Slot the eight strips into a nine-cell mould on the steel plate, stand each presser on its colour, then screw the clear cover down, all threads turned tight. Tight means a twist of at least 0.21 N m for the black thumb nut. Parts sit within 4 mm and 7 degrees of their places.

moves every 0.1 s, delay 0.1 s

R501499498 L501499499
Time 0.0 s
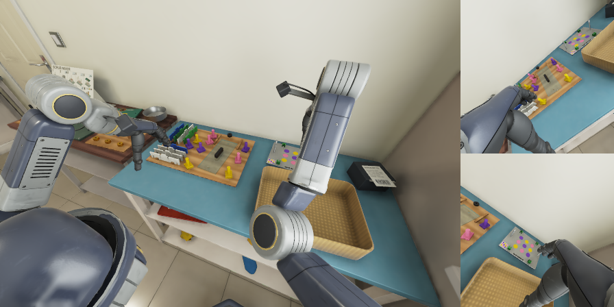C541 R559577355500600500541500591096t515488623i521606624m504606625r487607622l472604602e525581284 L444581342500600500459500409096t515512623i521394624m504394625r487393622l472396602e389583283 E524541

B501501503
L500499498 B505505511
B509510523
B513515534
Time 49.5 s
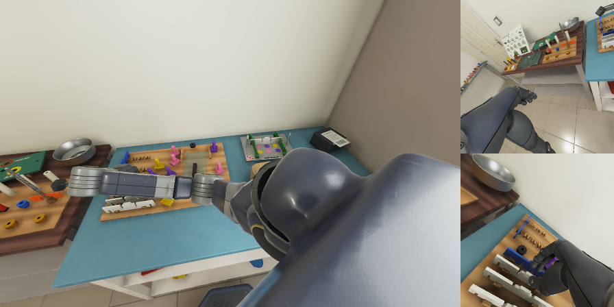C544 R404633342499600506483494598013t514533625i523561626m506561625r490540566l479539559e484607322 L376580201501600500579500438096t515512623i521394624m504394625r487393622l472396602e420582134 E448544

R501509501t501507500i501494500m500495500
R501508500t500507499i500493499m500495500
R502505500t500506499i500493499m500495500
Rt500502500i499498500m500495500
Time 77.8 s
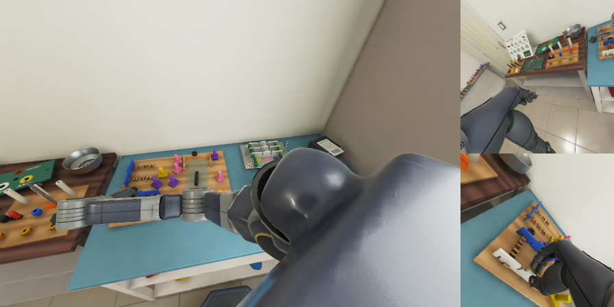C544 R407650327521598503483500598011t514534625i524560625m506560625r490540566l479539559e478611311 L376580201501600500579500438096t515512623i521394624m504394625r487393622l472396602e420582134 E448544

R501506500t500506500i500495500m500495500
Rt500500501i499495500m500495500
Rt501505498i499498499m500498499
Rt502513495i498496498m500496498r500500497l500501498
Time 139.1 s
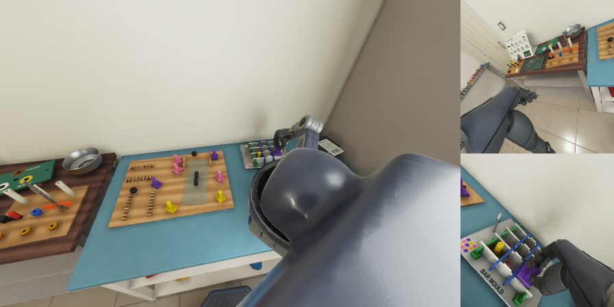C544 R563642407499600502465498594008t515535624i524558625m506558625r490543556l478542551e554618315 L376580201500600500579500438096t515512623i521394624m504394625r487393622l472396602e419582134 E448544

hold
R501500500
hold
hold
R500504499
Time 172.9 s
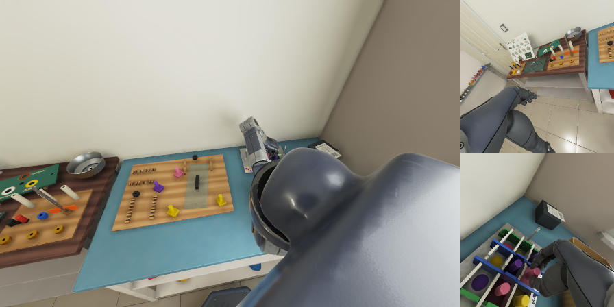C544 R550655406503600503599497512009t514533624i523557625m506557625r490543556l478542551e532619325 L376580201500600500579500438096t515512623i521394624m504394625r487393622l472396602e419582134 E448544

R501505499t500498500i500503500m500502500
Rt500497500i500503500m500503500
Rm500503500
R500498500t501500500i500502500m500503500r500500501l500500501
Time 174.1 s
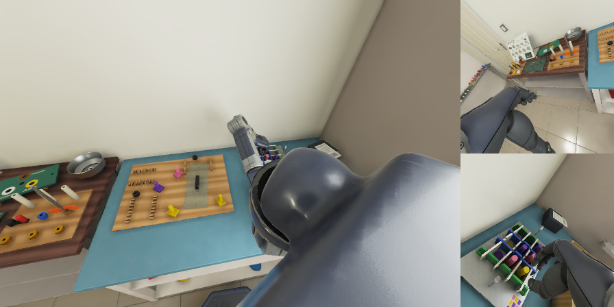C544 R533646401502600503595497532023t515528624i524565625m506566625r490541563l479539558e530622321 L376580201500600500579500438096t515512623i521394624m504394625r487393622l472396602e419582134 E448544

R451500484499484500500r500500502l500500501e493507491
R452500484500485501500
R452500484500485501500r500499501
R451499485499484500500r500499501
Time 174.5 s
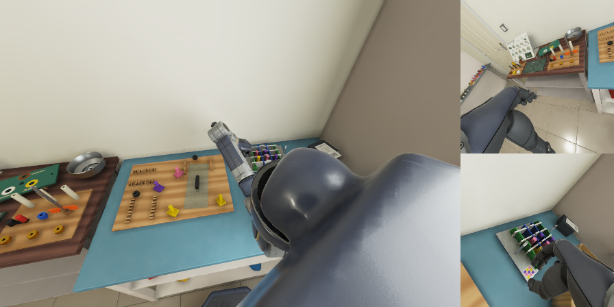C544 R511646394502600503585497553023t515528624i524565625m506566625r490541565l479539559e526625317 L376580201500600500579500438096t515512623i521394624m504394625r487393622l472396602e419582134 E448544

R452500485499484500500r500499501
R452500484499484500500
R452499484499484501500
R452499485500484501500e490497503
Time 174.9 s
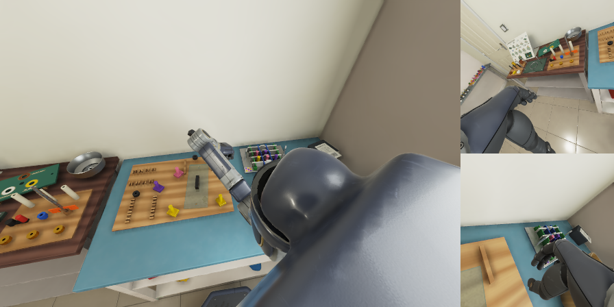C544 R489646387502600502569497572023t515528624i524565625m506566625r490540566l479539559e521626315 L376580201500600500579500438096t515512623i521394624m504394625r487393622l472396602e419582134 E448544

R452500485500484500500e489496505
R452500485499484500500e486496505
R451500484499484501500e484495505
R452499484499485501500
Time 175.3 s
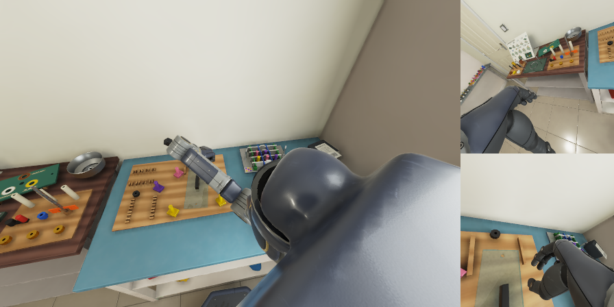C544 R467646381501600502549498587023t515528624i524565625m506566625r490540566l479539559e516625317 L376580201500600500579500438096t515512623i521394624m504394625r487393622l472396602e420582134 E448544

R452499485500485500500
R452499485500484500500
R452500484499484501500
R452500484499484501500
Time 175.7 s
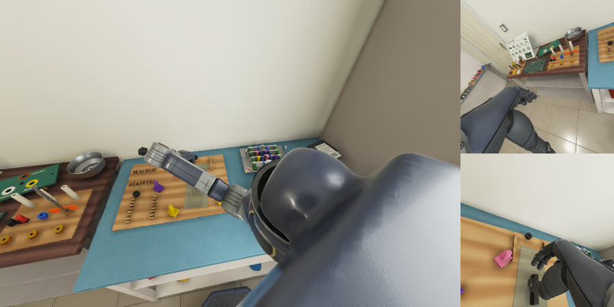C544 R445646374501600501527498596023t515528624i524565625m506566625r490540566l479539559e508622319 L376580201501600500579500438096t515512623i521394624m504394625r487393622l472396602e420582134 E448544

R452501485500484501500
R453502485500484501500e479487505
R458506486499486501500
R465510489499488501500
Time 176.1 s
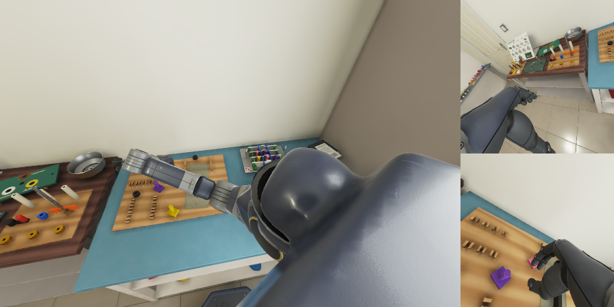C544 R424647367501600501503499600023t515528624i524565625m506566625r490540566l479539559e498617321 L376580201501600500579500438096t515512623i521394624m504394625r487393622l472396602e420582134 E448544

R477513492500492500500
R489512496500496500500
R497507499
R501502500500500501500
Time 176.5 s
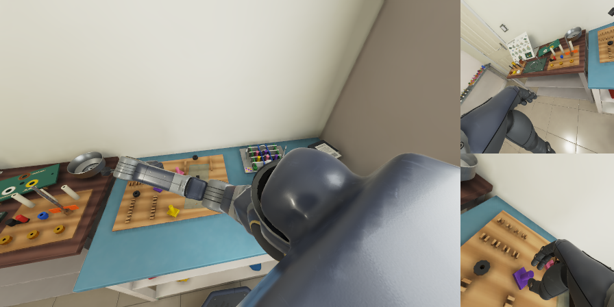C544 R415652364501600500493500600023t515528624i524565625m506566625r490540566l479539559e493615320 L376580201501600500579500438096t515512623i521394624m504394625r487393622l472396602e420582134 E448544

R502500500
hold
hold
hold
R502504501
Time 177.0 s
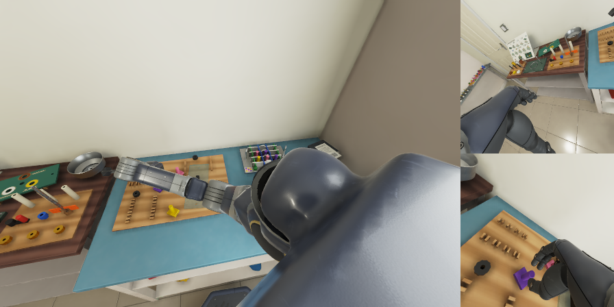C544 R414653364501600500493500600023t515528624i524565625m506566625r490540566l479539559e493615320 L376580201501600500579500438096t515512623i521394624m504394625r487393622l472396602e420582134 E448544

R503508501500501501500
R503509500
R502509500t500505500i500496500m500496500
R501508500i500495500m500495500
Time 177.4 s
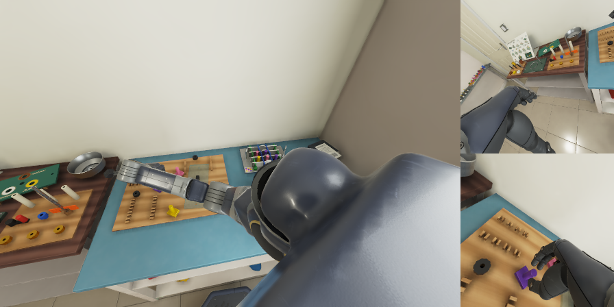C544 R415656364500600500494500600023t515528624i524565625m506566625r490540566l479539559e493616319 L376580201501600500579500438096t515512623i521394624m504394625r487393622l472396602e420582134 E448544

R501507500t500505500i500495500m500495500
R501504500t500505500i500495500m500495500
Rt500505500i500495500m500495500
Rt501500500i500497500m500495500
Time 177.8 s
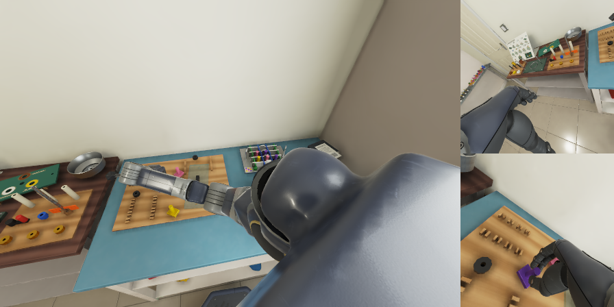C544 R415659364500600500494500600012t515533625i524560626m506560625r490540566l479539559e494617318 L376580201501600500579500438096t515512623i521394624m504394625r487393622l472396602e420582134 E448544

Rt501503499m500499499
R501499500t501508497i499497498m500498498r500500499l500500499
R501493500t501514496i499495498m500497498r500500497l501500497
R501485500m500496498
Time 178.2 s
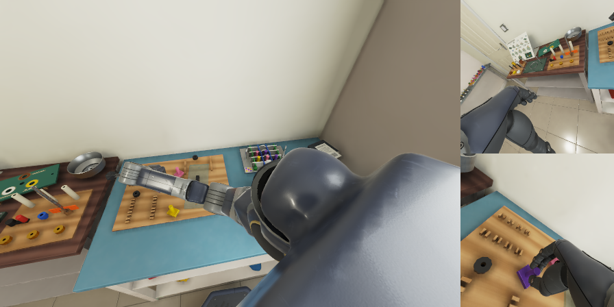C544 R415658364500600500494500600009t515534624i524559625m506558625r490540565l478539559e494617318 L376580201501600500579500438096t515512623i521394624m504394625r487393622l472396602e420582134 E448544

R503476501500499500500i499494498m500495498r500500497l501501497
R506467503500498500500t501510497r500500497l501501497
R513460506500496500500r500500497
R521458510500494500500r500500497l500500498e512496514
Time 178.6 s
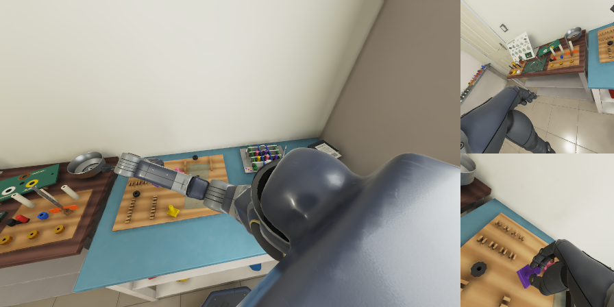C544 R416649365500600500492500600008t515536624i524559625m507558625r490540562l479540555e494615320 L376580201501600500579500438096t515512623i521394624m504394625r487393622l472396602e420582134 E448544

R532466516500494500500e520499514
R540476520500494500500r500501497l500500498
R545487522500494500500
R547495523500495500500
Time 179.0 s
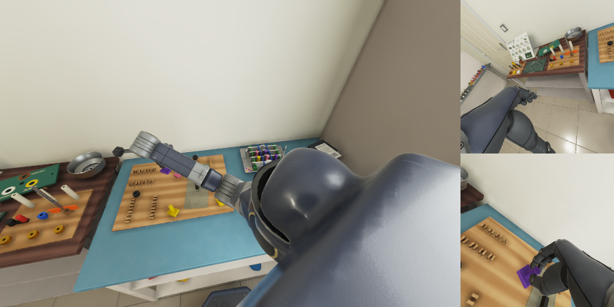C544 R431633372500600501482499598008t515536624i524559625m507558625r491540558l479540553e502615325 L376580201501600500579500438096t515512623i521394624m504394625r487393622l472396602e420582134 E448544

R547498523500495500500r499501499l500501499
R547499523500494500500
R548500523500494499500e529506497
R548500523500494499500t500510497r500502499l500501499e528504497
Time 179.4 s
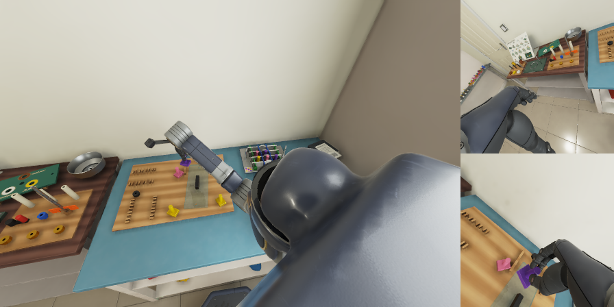C544 R449632381500600501475499597008t515536624i524559625m507558625r490541557l479541551e516620323 L376580201501600500579500438096t515512623i521394624m504394625r487393622l472396602e420582134 E448544

R547500523500494500500e524504496
R547500523500495500500e522503496
R547499523500495500500
R547499523500494500500
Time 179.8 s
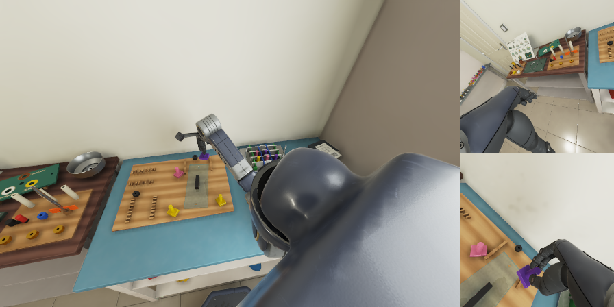C544 R472632393500600500465500594008t515535624i524558625m507558625r490543556l478542551e527622321 L376580201501600500579500438096t515512623i521394624m504394625r487393622l472396602e419582134 E448544

R547500523500494500500
R548500523500494500500
R548499523500494500500
R547499523500495500500
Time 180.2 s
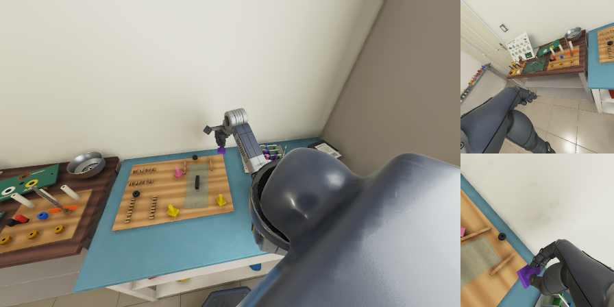C544 R490633402500600500458500591008t515535624i524558625m507558625r490543556l478542551e535621321 L376580201501600500579500438096t515512623i521394624m504394625r487393622l472396602e419582134 E448544

R547499523501495500500e519488508
R547499523501494500500
R547500522500494500500
R547502522500494500500
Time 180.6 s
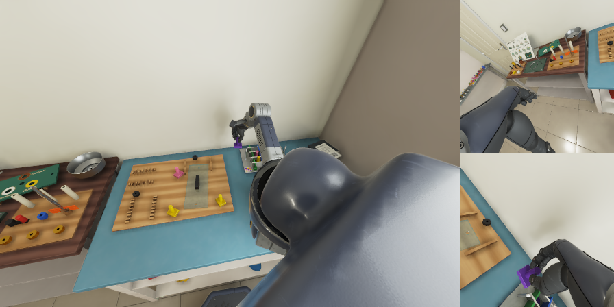C544 R511633412500600500450500587008t515535624i524558625m507558625r490543556l478542551e543616324 L376580201501600500579500438096t515512623i521394624m504394625r487393622l472396602e419582134 E448544

R546507522501494500500
R543512521501495499500
R532518515500496499500
R521523509500497500500
